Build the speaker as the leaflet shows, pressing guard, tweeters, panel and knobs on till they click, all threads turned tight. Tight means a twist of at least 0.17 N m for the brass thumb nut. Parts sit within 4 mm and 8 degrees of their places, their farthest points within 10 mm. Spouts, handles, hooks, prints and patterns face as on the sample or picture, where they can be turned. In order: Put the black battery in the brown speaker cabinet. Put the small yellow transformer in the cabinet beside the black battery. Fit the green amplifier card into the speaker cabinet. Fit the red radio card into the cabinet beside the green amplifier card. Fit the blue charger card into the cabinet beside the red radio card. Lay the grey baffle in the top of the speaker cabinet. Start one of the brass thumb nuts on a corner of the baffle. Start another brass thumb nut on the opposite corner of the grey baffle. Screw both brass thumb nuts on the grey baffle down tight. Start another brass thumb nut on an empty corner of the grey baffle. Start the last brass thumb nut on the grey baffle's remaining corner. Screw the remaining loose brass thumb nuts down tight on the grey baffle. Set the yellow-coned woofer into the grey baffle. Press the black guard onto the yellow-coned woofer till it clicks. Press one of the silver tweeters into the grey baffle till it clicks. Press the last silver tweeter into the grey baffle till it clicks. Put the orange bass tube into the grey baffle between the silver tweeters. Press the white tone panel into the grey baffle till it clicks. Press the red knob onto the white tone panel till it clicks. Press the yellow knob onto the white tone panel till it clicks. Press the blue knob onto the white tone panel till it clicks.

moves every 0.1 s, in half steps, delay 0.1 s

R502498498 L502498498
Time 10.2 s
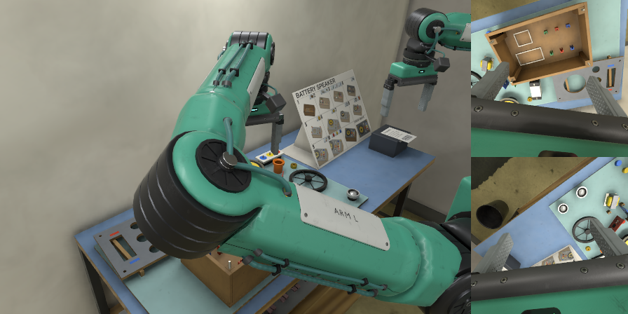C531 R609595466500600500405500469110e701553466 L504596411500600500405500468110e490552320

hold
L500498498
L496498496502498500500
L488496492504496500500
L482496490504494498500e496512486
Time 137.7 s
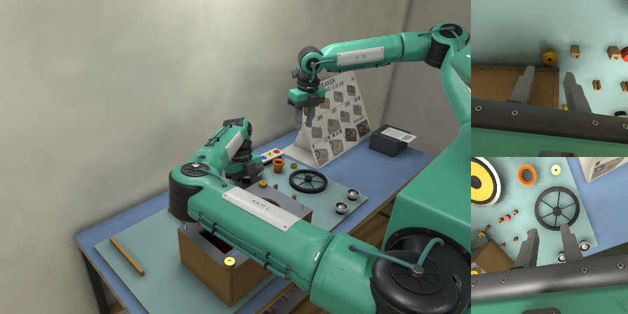C531 R553628510500600500589500545031e645559503 L508666466518594471583501556042e479604390

hold
hold
L500516496
R500498498 L500532496
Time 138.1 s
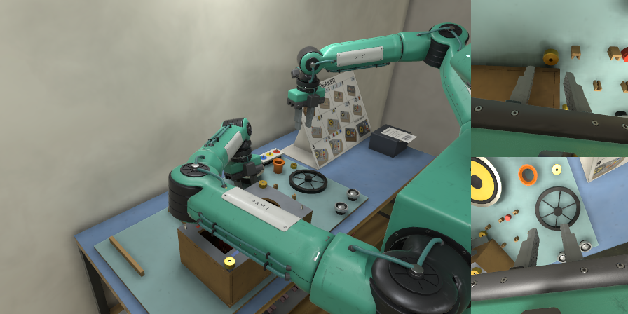C531 R553628510500600500589500545031e645559503 L508668466518594471583501556042e479605390

L498540496
L500536498
L500522498
L500508498
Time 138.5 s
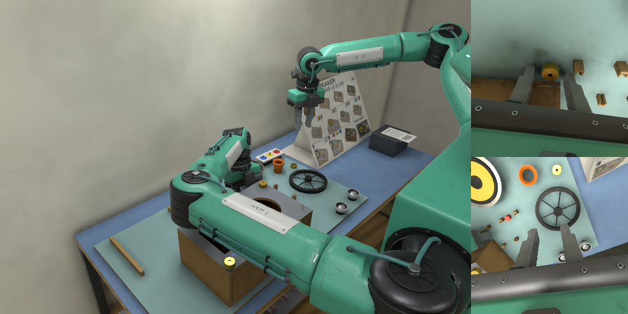C531 R553628510500600500589500545031e645559503 L508675466518594471583501555042e479609391

hold
hold
L500498498502500500460
L500498498502500500460
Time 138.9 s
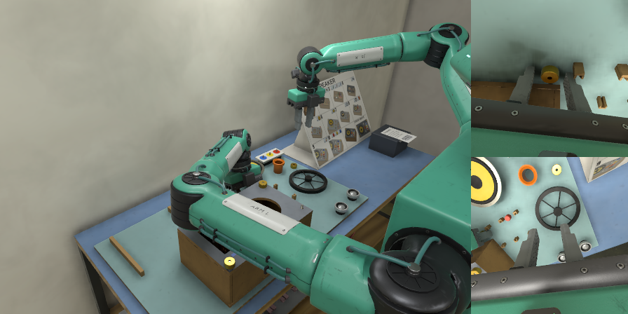C531 R553628510500600500589500545031e645559503 L508676466518594471583501555029e479610391

L500498496500500500471
hold
R500498498500498500511 L500494498
R500504498500488500500 L500478498e502486504
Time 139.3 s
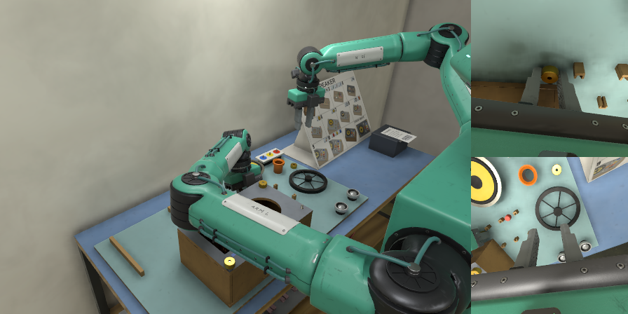C531 R553628510500600500589500546042e645559503 L508675466518594471583501555023e479610391

R500508500500478500500 L500456498e500476502
R502512504500468500500 L500426498e498462500
R500512506500462500500 L502400496e500448500
R500514504500462500500 L502388496
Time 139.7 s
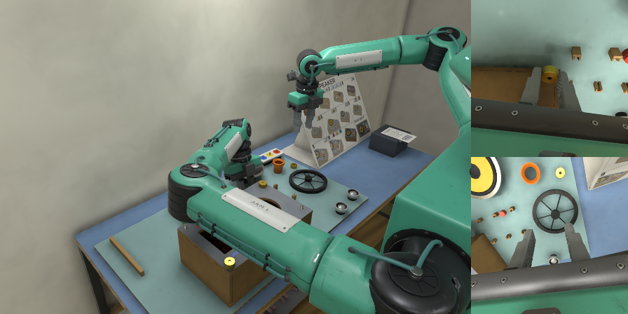C531 R553631511500600499577500564042e645562504 L508661466518594472583501556023e478601390

R500518504500462500500 L500390494500498500500
R500516506500462502500 L492400488500484500500
R500516506500460502500 L484414476500470500500e482458472
R500516506500460500500 L470436456500462500500e466464448
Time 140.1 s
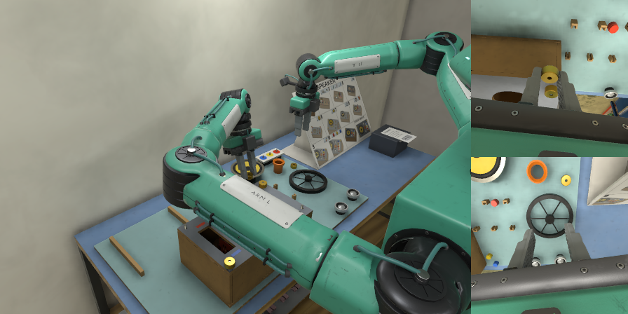C531 R553635513500600499556501583042e645566506 L507640463521594474577501564023e476591386

R498516506502460500500 L456448438500462498500
R498518506502462500500 L445466422500462498500
R500518506500462500500 L439478416500464500500e451496402
R502520506500462500500 L437488412498464500500e455498394
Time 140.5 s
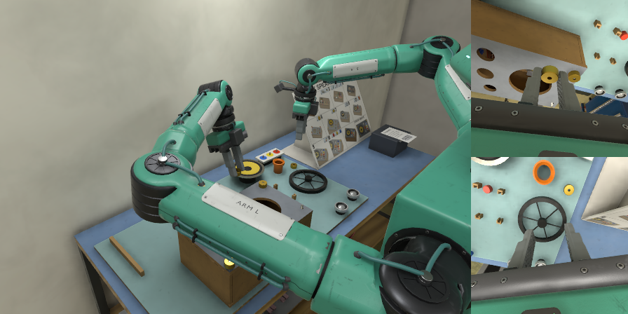C531 R553639515500600500529500596042e645569507 L496633448527595482555500583023e465587366

R500518506500462500500 L437494410498466500500e463500398
R500518508500460500500 L435500410500466500500e467510392
R500520508500460500500 L435504412500468500500e475514396
R500520508500462500500 L437508414498466500500e483510398
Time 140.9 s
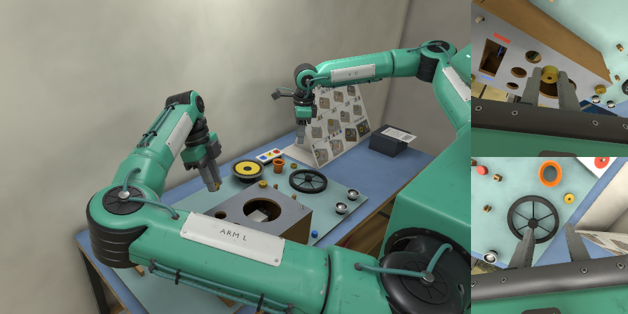C531 R552644517501600499500501600042e644573508 L481633430531594489533500595023e458588342

R500522508500462500500 L441510418498464500500e489512402
R502524510500462502500 L448510430500464500500e495510412
R502524510500462502500 L458510444500464500500
R502526512500462500500e490514504 L474506464500468500500
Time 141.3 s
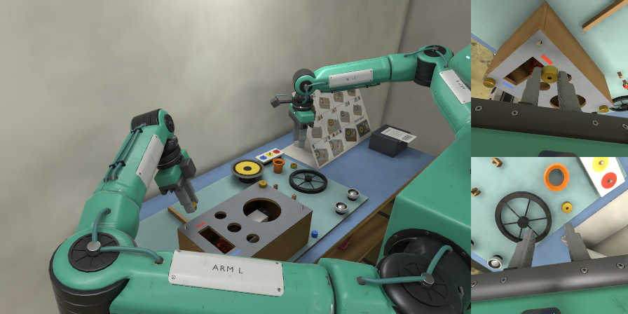C531 R552649519500600499472501596042e644577509 L470635415533594498506500600023e456590323

R502526512500460500500 L486502482500474500500
R502526512500460500500 L496500492500484500500
R502530514500462500500
R500530516502462500500
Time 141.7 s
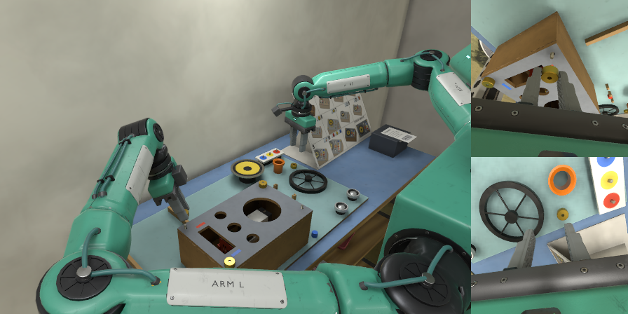C531 R552655522501600499445501584042e643580510 L468636412533594502493500600023e456591318

R500534514500462502500
R500540516500462502500
R502544520500464500500 L502498500
R502542520500472500500
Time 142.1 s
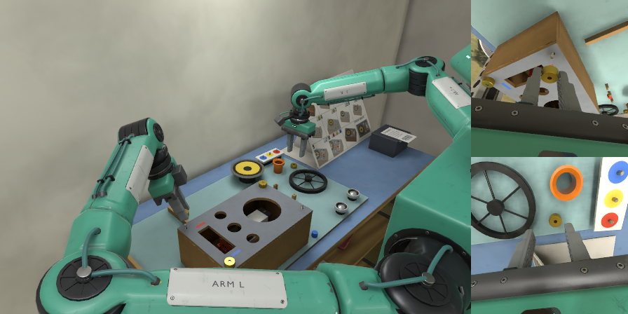C531 R552664526500600499424501565042e641585511 L468636412533594502493500600023e456591318

R502536516500482500500e486516502
R502520508
R500504502
hold
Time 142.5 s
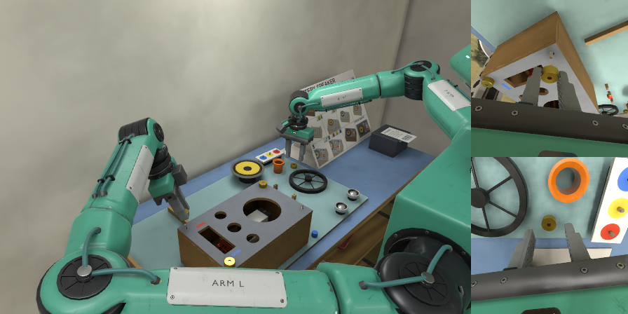C531 R552669528501600499419501559042e640587511 L468636412533594502493500600023e456591318

hold
R502498498
hold
hold
R504498500 L504498500
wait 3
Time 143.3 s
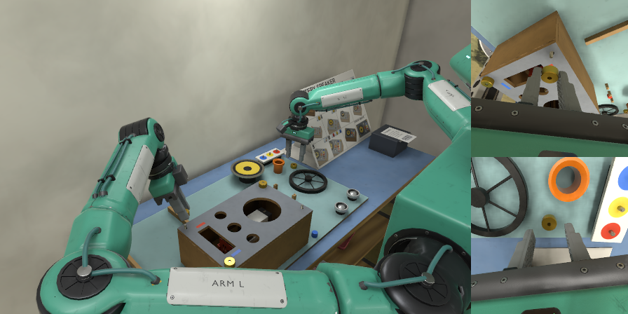C531 R552669528501600499419501559042e640587511 L468636413533594502493500600023e456591318

L500506498
L500516498
L500526498
L500530498
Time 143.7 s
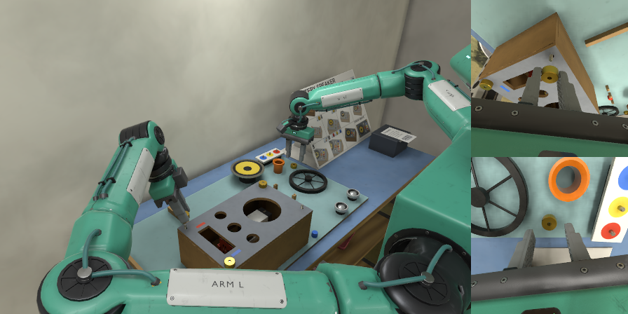C531 R552669528501600499419501559042e640587511 L468639413533594502493500600023e456592318

L500526498
L502520498
L502516500
L502512500
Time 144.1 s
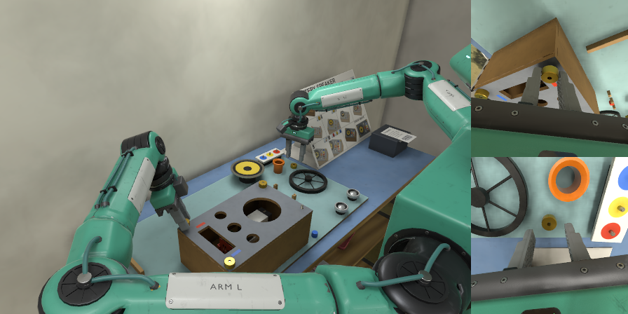C531 R552669528501600499419501559042e640587511 L468644413533594502493500600023e456595318

hold
hold
hold
R500514498
R500530496
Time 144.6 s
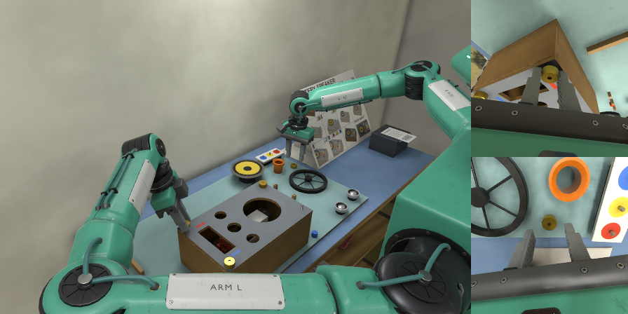C531 R552669528500600499419501559042e640588512 L468645413533594502494500600023e456595318

R502540496
R502536498
R502522500
R500508500
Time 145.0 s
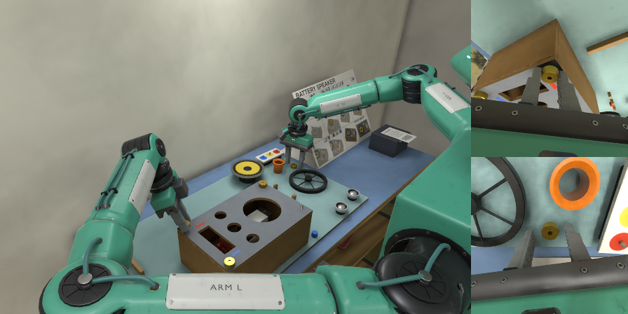C531 R552677528501600499419501559042e639591512 L468645413533594502494500600023e456595318

hold
hold
R502498498502498502460
R502498498502498500460
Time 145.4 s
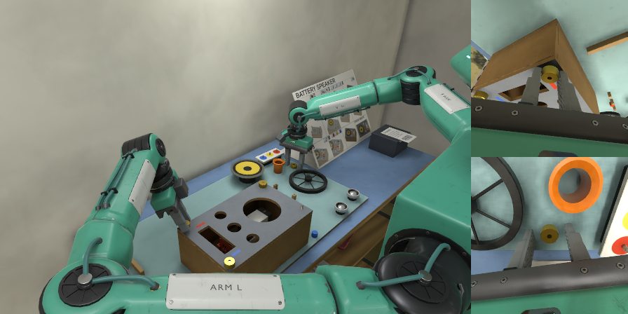C531 R552678528500600500419501559042e639591512 L468645413533594502494500600023e456595318

R502498500500500500466
R500498500
R502496500
R500478498
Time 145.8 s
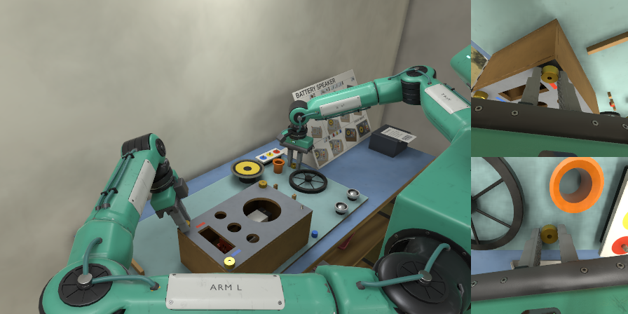C531 R552678528500600500419500559023e639591512 L468645413533594502494500600023e456595318

R500458496
R500444490500496500500
R500436478500490500500
R496436448500480500500e502466494
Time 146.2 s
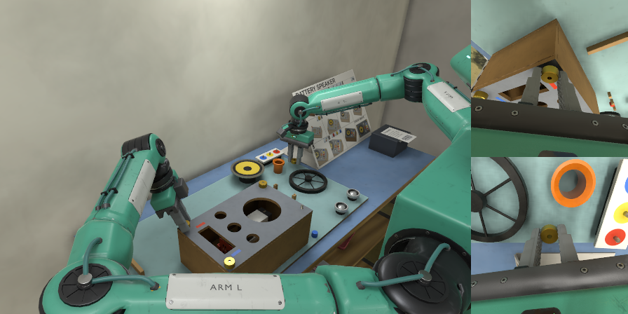C531 R552669527500600500418500557023e641587511 L468645413533594502494500600023e456595318

R493440422500470500500e498466494
R491448408500462500500e494470494
R491454404500460500500
R493460404498460498500
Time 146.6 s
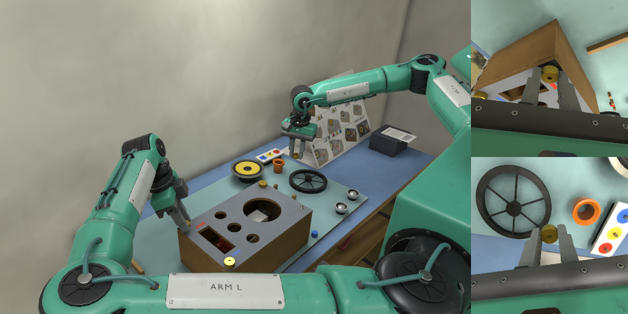C531 R550657510500600500407500536023e641580510 L468645413533594502494500600023e456595318

R491462406498462498500
R491466406500462500500
R493468404500460500500e472478492
R493468404498460500500e468476490
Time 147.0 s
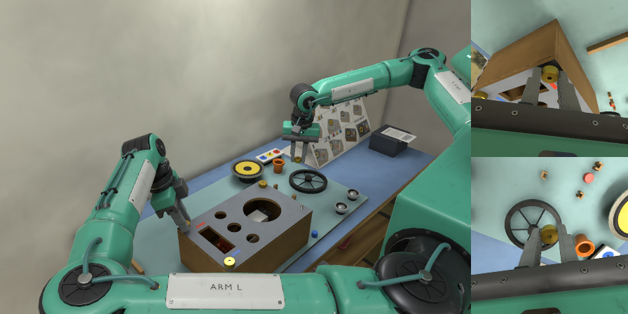C531 R548649490500600501400500508023e637576509 L468645413533594502494500600023e456595318

R491468404498460500500e462478488
R491470406500462500500e458482488
R491472404500462500500e454482488
R493476406498462500500e452482486
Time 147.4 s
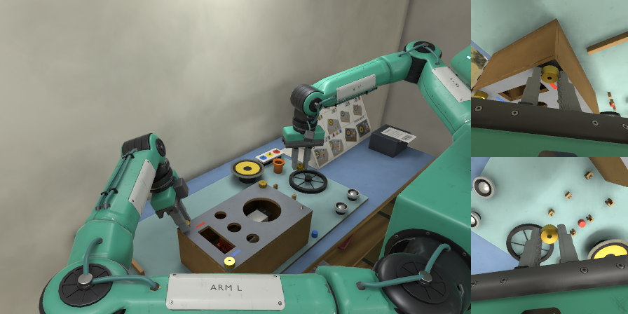C531 R546643470500600501402500479023e629571506 L468645413533594502494500600023e456595318

R493476404498460500500
R491478406500460500500
R491480406500460500500
R493484406498462500500
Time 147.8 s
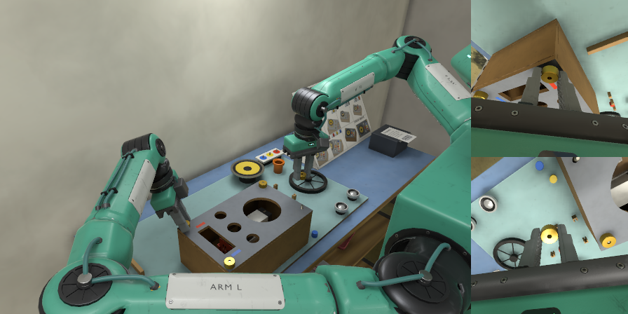C531 R544638450500600501413501451023e617567502 L468645413533594502494500600023e456595318

R493488410498464500500e440488472
R494498430500472500500
R496506452500480500500
R500506478
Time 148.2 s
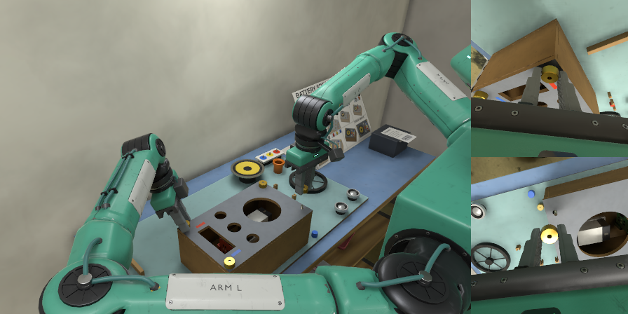C531 R542637433501600501426501432023e606565497 L468645413533594502494500600023e456595318

L502502500
hold
hold
hold
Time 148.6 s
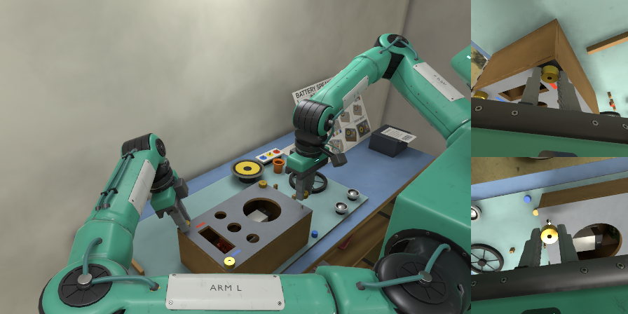C531 R542638431500600500428500431023e606565496 L468645413533594502494500600023e456595318

hold
R502498502
hold
R502500502
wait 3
R504506500
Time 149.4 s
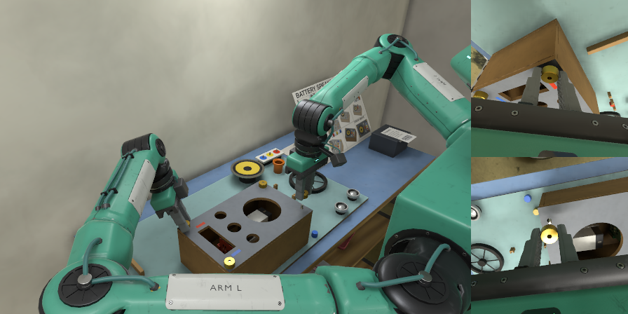C531 R542638432500600500428500431023e606565497 L468645413533594502494500600023e456595318

R504514500
R502524498500500502500
R500530498
R502528498
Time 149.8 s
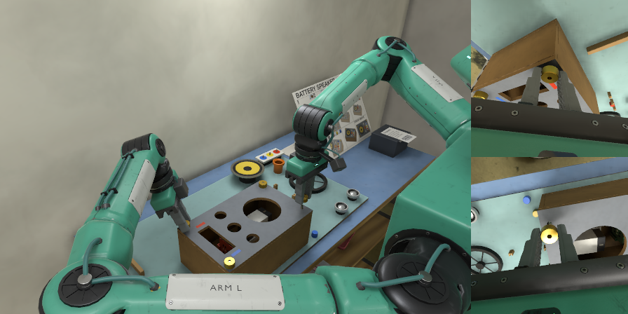C531 R542643431500600500428500431023e605568497 L468645413533594502494500600023e456595318

R502520500
R502514500
R502512500
R502506500
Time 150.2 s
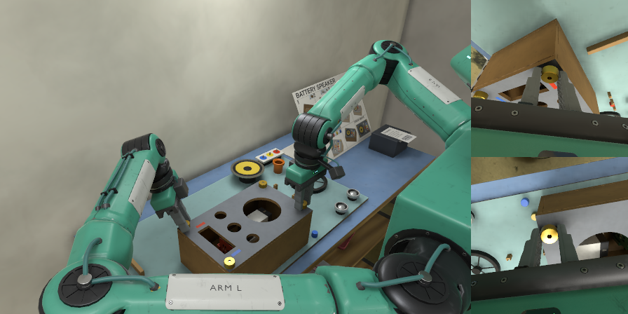C531 R542647431500600500428500431023e604570498 L468645413533594502494500600023e456595318

hold
hold
L502502498500500500510
L502502498500500500508
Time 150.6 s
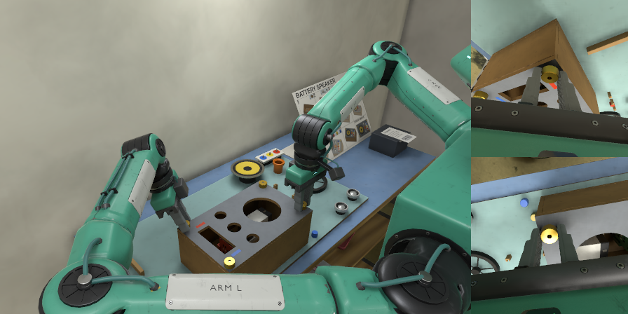C531 R542647431500600500428500431023e604570498 L468645412533594502494500600033e456595318

L502500500
hold
L502496500500500506500
L500496500498500518500
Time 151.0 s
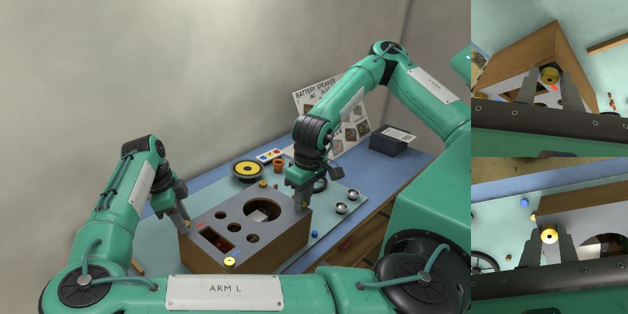C531 R542647431500600500428500431023e604570498 L468645412532595502493500600031e456595318

L500498500498500528500
L500498500498500534500
L500500500498500536500e502476512
L500500502498500534500
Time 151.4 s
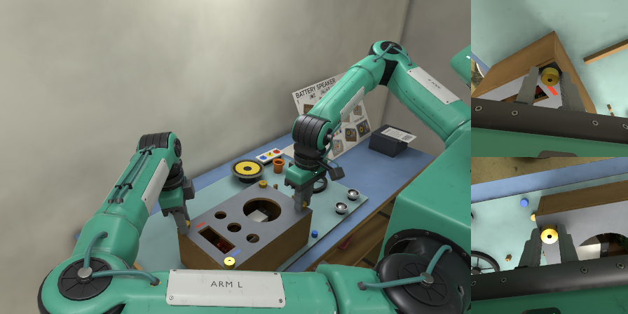C531 R542647431500600500428500431023e604570498 L467645412509600500493500600031e456591319

L500500502498500524500
hold
hold
hold
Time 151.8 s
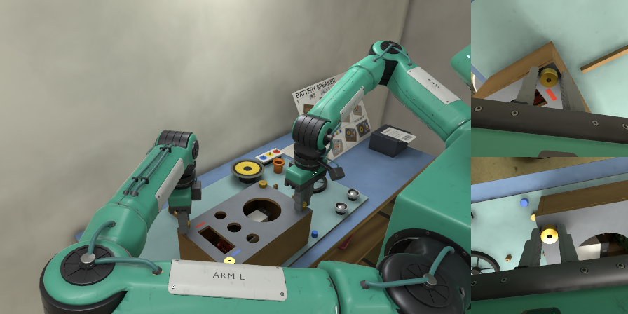C531 R542647431500600500428500431023e604570498 L466646413499600500493500600031e456589320

L504498498500500500469
hold
hold
hold
R502500500500514500500 L502498500500506500500
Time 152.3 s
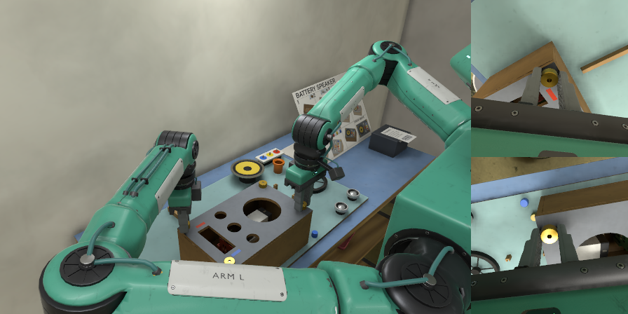C531 R542647431500600500428500431023e604570498 L466646413499600500493500600023e456589320

R502500500500542500500e498490494 L502498500500514500500
R502500500500574500500 L502498500500524500500
R502500500500596500500e500474490 L502498500500532500500
R502500500500604500500 L502498500500536500500
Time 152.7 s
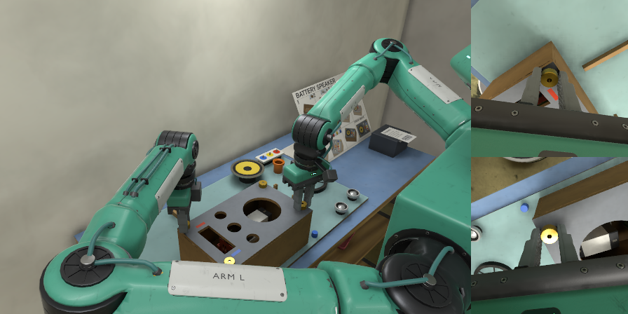C531 R542647431500600500407500462023e604566496 L466646413499600500506500600023e456590320

R502500500500610500500e500472486 L502500500500536500500
R502500500500610500500 L502500500500536500500
R502500500500612500500e500470484 L502500500500538500500e500498502
R502500500500610502500 L502500500500536500500
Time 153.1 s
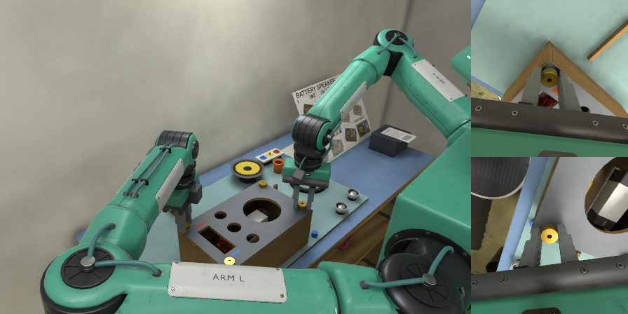C531 R542647431500600500409500540023e604560493 L467646413499600500532501595023e456590320

R502500500500610500500e500468482 L502500500500536500500
R502500500500610500500 L502500498500536500500
R502500500500610502500 L502500498500538500500
R502500500500610502500e498464474 L502500498500538500500
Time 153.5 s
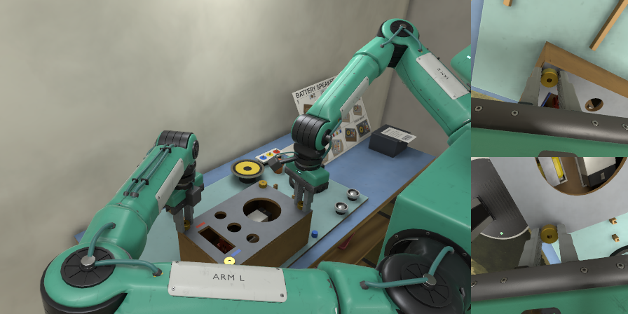C531 R542647431500600500467500594023e604553488 L467646413499600500557501582023e456590320

R502500500500610502500 L502500498500536500500
R502500500500610502500 L502500498500536500500
R502500500500610502500e498460466 L502500498500536500500
R502500500500610502500 L502500498500536500500
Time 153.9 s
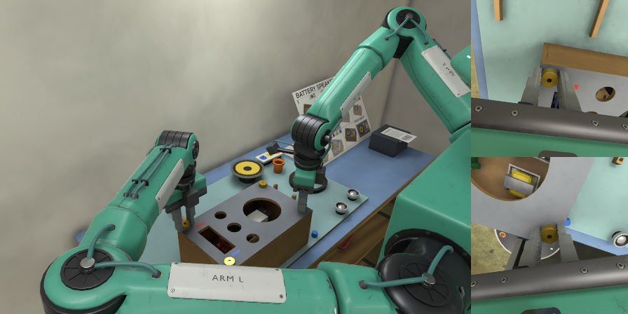C531 R542647431501600500545500589023e604544482 L467646413499600500577501564023e456591320

R502500500500608502500 L502500498500536500500
R502500500500608502500e496458454 L502500498500536500500e500498500
R502500500500610502500 L502500498500538500500
R502500500500602502500 L502500498500534500500
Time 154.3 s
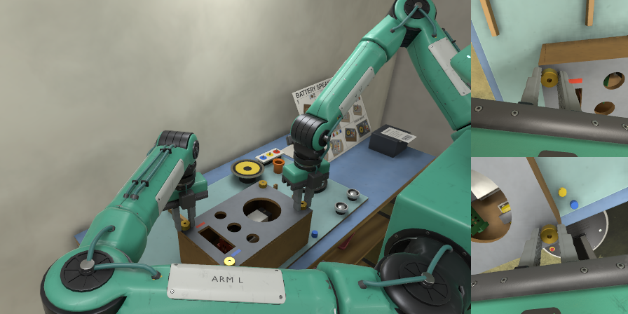C531 R542647431501600500596499529023e603534472 L467646413499600500591501541023e456591320

R502500500500586502500 L502500498500528500500
R502500500500560502500 L502500498500520500500
R502500500500528502500
hold
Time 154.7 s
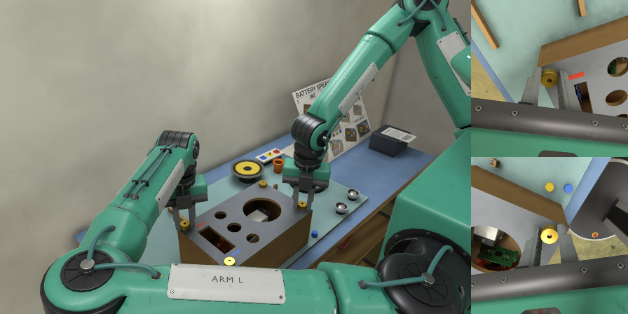C531 R542647431500600499597499475023e603530465 L467646413499600500597501523023e456591320

hold
R502500500500498502510 L502500498500500500510
R502500500500498500508 L502500498500500500508
hold
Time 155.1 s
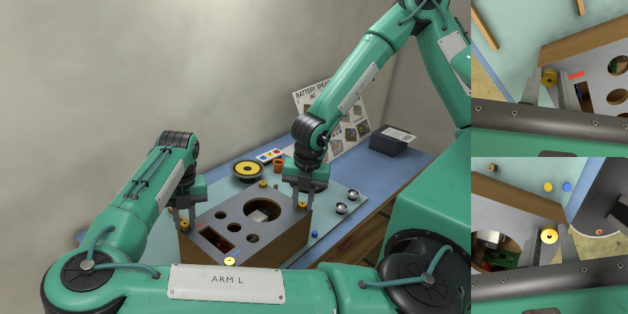C531 R542647431500600499597499474033e602530465 L467646413499600500597501523032e456592320

R502498498500500502500 L502498500
R504498500500496502500 L502498500500494500500
R504498500502474500500 L504498500500470500500
R502500500502446500500 L504498500500444500500e500496500
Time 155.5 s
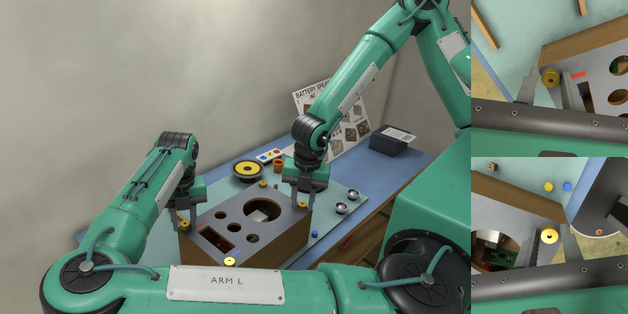C531 R542647431500600500597500477031e603530466 L466646412499600500596501527031e456592320

R502500500500422500500 L502498500500418500500
R502498500498406500500 L502496500500402500500
R502498500500400500500 L504498500500394500500e502490504
R502500500500400502500e502542542 L504498500500392500500
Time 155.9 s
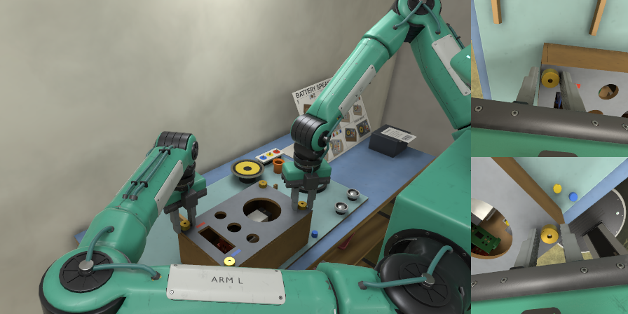C531 R542647431501600500593499536031e603538476 L466646413499600500562501578031e456590320

R504500500500398500500 L502496500500392500500
R504498500500400500500 L502496500500394500500
R502498500500400500500 L502498500498392500500
R502500500500400500500e500538532 L502498500498392500500e500494506
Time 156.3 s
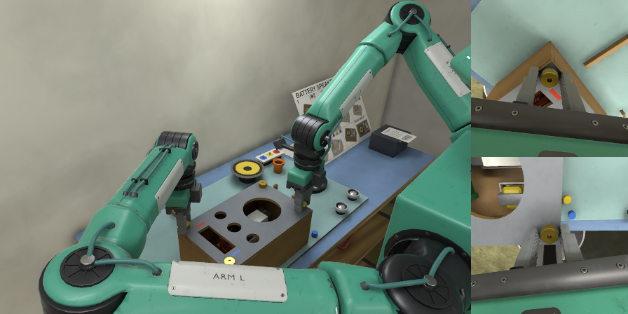C531 R542647431500600500544500590031e604547484 L466646413499600500488500599031e456589320

R502500500500400500500 L504498500500394500500
R504498500500400500500 L504498500500394502500
R504498500500398502500e502536526 L502498498498392500500e500494504
R502500500500398502500 L502498500500394500500
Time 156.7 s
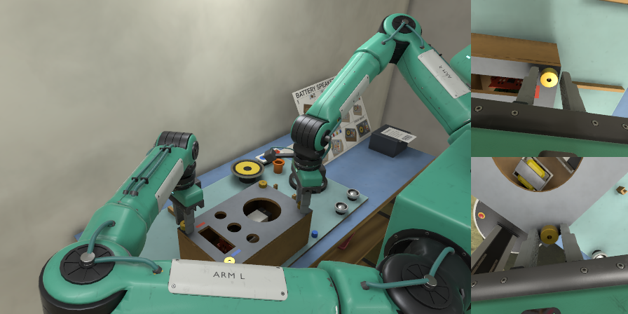C531 R542647431500600500472500596031e604554490 L467646413499600500421499561031e456588320

R502500500500398500500 L502496500500392500500
R504500500500400500500e498534518 L504498500500392500500e504492504
R502498500500400500500 L502498500500392500500
R504498500500400500500 L504498500500394500500
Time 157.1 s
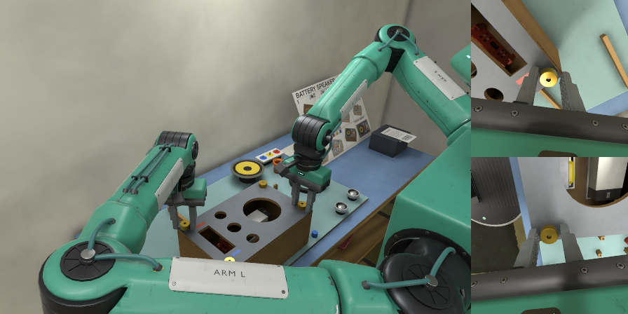C531 R542647432500600500414500551031e604561494 L466646413499600500401499487031e457586320

R504498500500398500500e498530514 L504498500500394500500e502492504
R502498500500398500500 L502498500500394500500
R502500500500400500500 L502496500500394500500
R502500498500400500500e498528510 L502498498500392500500e502492504
